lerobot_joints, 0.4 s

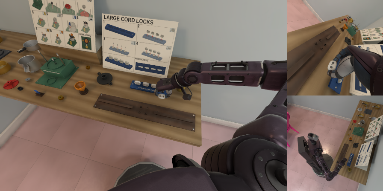R joints 93 80 -117 122 80 -33 -14, 404 -242 66, 8 -6 -100, 59 81 0, 19, tips 13 16 104, 13 60 105, 6 36 57, -8 35 51, -18 34 46. Torso joints 640. Base. Head -22 54. Camera 117 -31 551, 54 -22 -81, -38 -93 0
{"j1.pos": 93.2, "j2.pos": 80.2, "j3.pos": -117.0, "j4.pos": 121.8, "j5.pos": 80.1, "j6.pos": -32.6, "j7.pos": -13.7, "grip.pos": 24, "thumb_x.pos": 12.5, "thumb_y.pos": 16.4, "thumb_z.pos": 104.2, "index_x.pos": 12.7, "index_y.pos": 60.4, "index_z.pos": 105.1, "middle_x.pos": 5.6, "middle_y.pos": 36.5, "middle_z.pos": 57.1, "ring_x.pos": -7.9, "ring_y.pos": 34.6, "ring_z.pos": 51.3, "little_x.pos": -17.9, "little_y.pos": 33.6, "little_z.pos": 46.2, "t1.pos": 639.9, "forward.pos": 0.0, "left.pos": 0.0, "turn_left.pos": 0.0, "pan.pos": -22.3, "tilt.pos": 54.5}

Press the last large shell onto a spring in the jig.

{"j1.pos": 89.6, "j2.pos": 80.7, "j3.pos": -114.7, "j4.pos": 125.2, "j5.pos": 47.4, "j6.pos": -32.5, "j7.pos": 4.0, "grip.pos": 6, "thumb_x.pos": 13.5, "thumb_y.pos": 20.4, "thumb_z.pos": 104.2, "index_x.pos": 12.6, "index_y.pos": 55.5, "index_z.pos": 104.4, "middle_x.pos": 5.6, "middle_y.pos": 36.5, "middle_z.pos": 57.6, "ring_x.pos": -8.0, "ring_y.pos": 34.3, "ring_z.pos": 51.2, "little_x.pos": -17.7, "little_y.pos": 33.6, "little_z.pos": 46.3, "t1.pos": 639.9, "forward.pos": 0.0, "left.pos": 0.0, "turn_left.pos": 0.0, "pan.pos": -22.2, "tilt.pos": 54.5}
